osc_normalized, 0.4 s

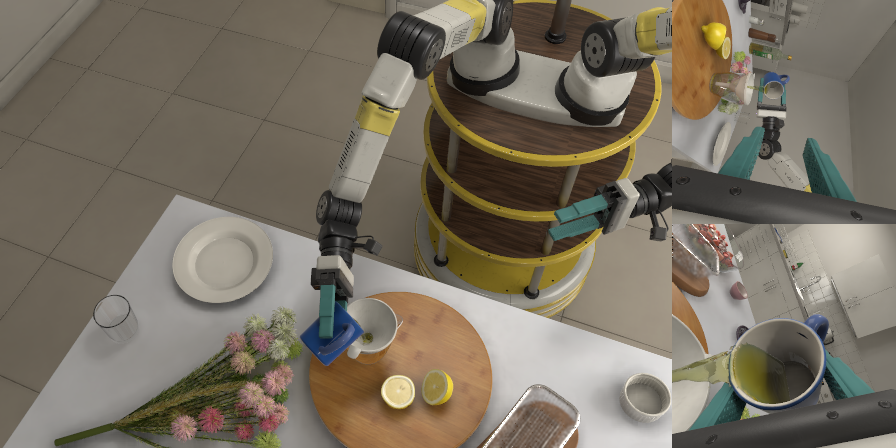R 919 -175 231, 93 34 -18, 22 -11 97, 77. L 562 150 288, 67 -74 0, 0 0 100, 50. Camera 1422 131 1437, -50 -27 -82, -40 92 -6

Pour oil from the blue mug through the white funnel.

[-0.003, 0.002, 0.014, -0.029, -0.053, -0.002, -0.22, 0.000, 0.000, 0.000, 0.000, 0.000, 0.000, 0.10]
